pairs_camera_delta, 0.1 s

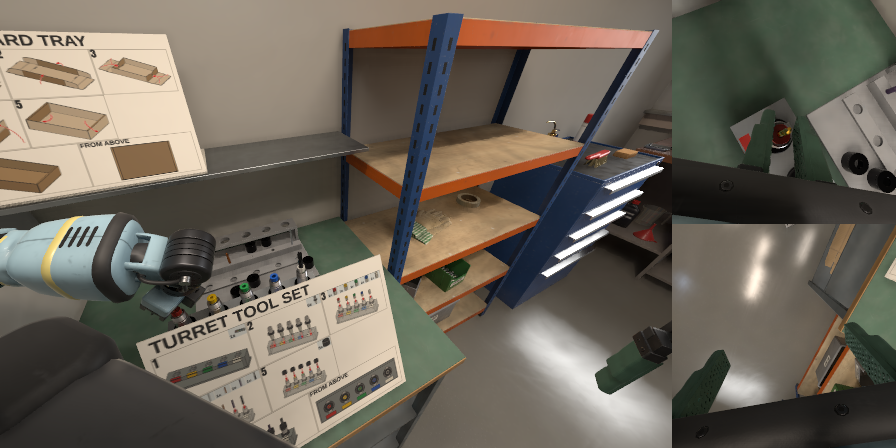R 360 194 245, -1 81 58, -87 -30 40, 110. L -353 171 507, -57 56 60, 26 -56 78, 19. Base. Camera 604, 0 -81 -58

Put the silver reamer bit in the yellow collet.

L: position x=+4 y=-10 z=-8 | base forward=+0 left=+0 turn_left=+0.0
